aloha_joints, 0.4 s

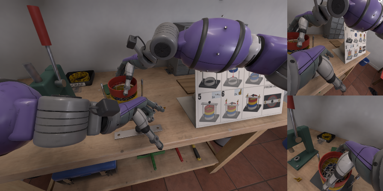R joints 129 41 -91 105 -101 50 -111, 560 -5 148, -9 47 -88, 98 20 1, 96, tips 18 -20 120, 21 101 123, 3 101 123, -14 97 120. L joints 129 40 -101 138 43 -37 120, 364 -100 126, -28 -70 -66, -93 37 0, 72, tips 16 13 123, 15 -106 124, 6 -44 74, -10 -41 66. Torso joints 373. Base. Head -11 39. Camera 188 -17 383, 76 -15 -63, -20 -98 0
[2.247, 0.694, -1.765, 2.409, 0.750, -0.648, 2.103, 0.76, 0.016, 0.013, 0.123, 0.015, -0.106, 0.124, 0.006, -0.044, 0.074, -0.010, -0.041, 0.066, 2.254, 0.720, -1.585, 1.838, -1.769, 0.881, -1.942, 1.00, 0.018, -0.020, 0.120, 0.021, 0.101, 0.123, 0.003, 0.101, 0.123, -0.014, 0.097, 0.120, 0.373, 0.000, 0.000, 0.000, -0.198, 0.682]

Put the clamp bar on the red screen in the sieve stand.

[2.247, 0.694, -1.765, 2.409, 0.750, -0.648, 2.103, 0.76, 0.015, 0.013, 0.123, 0.015, -0.106, 0.124, 0.006, -0.044, 0.074, -0.010, -0.040, 0.067, 2.243, 0.720, -1.591, 1.846, -1.789, 0.875, -1.932, 0.95, 0.015, -0.008, 0.124, 0.021, 0.090, 0.125, 0.003, 0.093, 0.123, -0.012, 0.089, 0.121, 0.373, 0.000, 0.000, 0.000, -0.196, 0.681]
